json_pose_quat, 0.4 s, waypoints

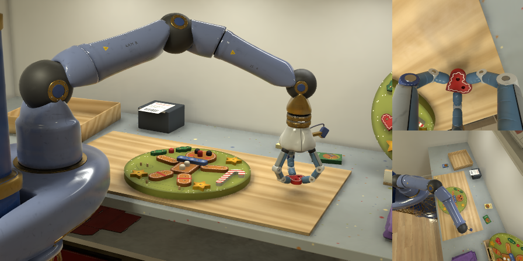R 462 -441 42, 0 0 -100, -87 -50 0, 34, tips 0 -25 132, 22 12 132, -21 12 132. Base. Camera -1009 -859 650, 86 41 -30, 43 -90 2
{"arm": {"position": [0.462, -0.441, 0.042], "rotation": [0.001, -0.865, 0.501, -0.001], "gripper": 0.034, "thumb": [0.000, -0.025, 0.132], "index": [0.022, 0.012, 0.132], "middle": [-0.021, 0.012, 0.132]}, "base": [0.000, 0.000, 0.000]}

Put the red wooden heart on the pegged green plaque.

{"arm": {"position": [0.452, -0.376, 0.064], "rotation": [0.002, -0.923, 0.386, 0.001], "gripper": 0.030, "thumb": [0.000, -0.024, 0.132], "index": [0.020, 0.011, 0.131], "middle": [-0.019, 0.011, 0.131]}}
